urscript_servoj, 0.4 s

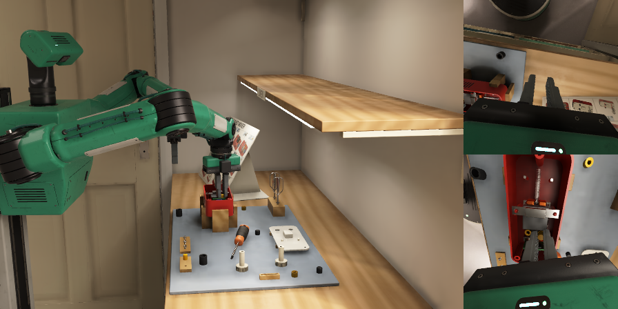R joints 107 5 -109 86 -71 73 -35, 570 77 112, 0 1 -100, 94 35 0, 10. L joints 130 64 -119 134 -73 84 69, 402 280 178, -1 0 -100, -8 100 0, 20. Torso joints 607. Base. Camera 595 -1499 577, 0 98 -21, 100 -1 -1
servoj([1.8660, 0.0911, -1.9104, 1.4960, -1.2389, 1.2826, -0.6177]) # right
rq_move(231) # right
servoj([2.2635, 1.1163, -2.0833, 2.3363, -1.2767, 1.4711, 1.2127]) # left
rq_move(208) # left
set_torso([0.607])
set_base([0.000, 0.000, 0.0000])

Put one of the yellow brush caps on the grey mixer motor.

servoj([1.8529, 0.0847, -1.9172, 1.4891, -1.2478, 1.2742, -0.6174]) # right
rq_move(255) # right
servoj([2.2620, 1.1167, -2.0841, 2.3327, -1.2770, 1.4710, 1.2089]) # left
set_base([0.000, 0.000, 0.0001])
